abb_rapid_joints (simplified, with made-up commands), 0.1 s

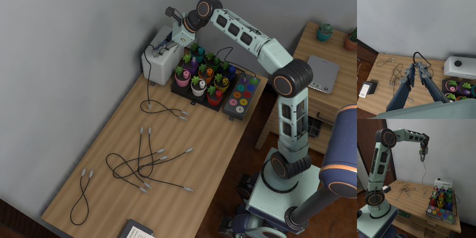R joints 36 18 15 75 27 61 -53, 641 -133 513, 59 26 -77, 39 -92 -1, 12. Torso joints 401. Base. Camera 179 608 1511, 22 -44 -87, -89 -46 0
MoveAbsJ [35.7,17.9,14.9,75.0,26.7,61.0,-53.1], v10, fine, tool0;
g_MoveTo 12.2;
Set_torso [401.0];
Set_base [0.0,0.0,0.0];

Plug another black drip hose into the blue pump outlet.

MoveAbsJ [35.7,17.9,14.9,75.1,26.8,61.0,-53.1], v10, fine, tool0;
g_MoveTo 0.4;
